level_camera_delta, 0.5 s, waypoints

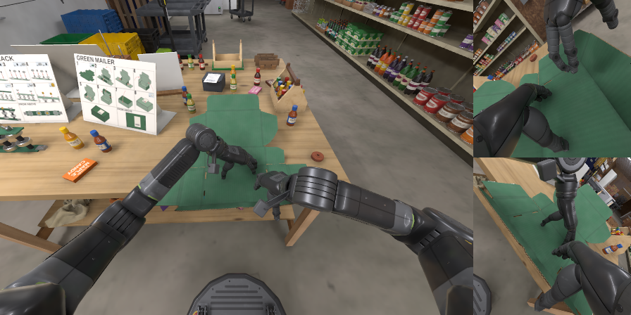R 89 480 256, 0 100 -3, -41 3 91, 96, tips 15 -12 123, 21 101 126, 4 107 125, -13 107 122, -28 104 102. L 6 525 387, 1 100 2, -97 2 -23, 96, tips 15 9 123, 21 -106 124, 4 -108 125, -13 -107 122, -28 -105 102. Base. Head 0 46. Camera 1380, 0 75 67, 100 0 0

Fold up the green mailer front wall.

R501515500504499501500i500504498m500499500r500500500l500500500 L495511496497500505488t501499501i500499500m502520502r500500500l500500500 B500500500
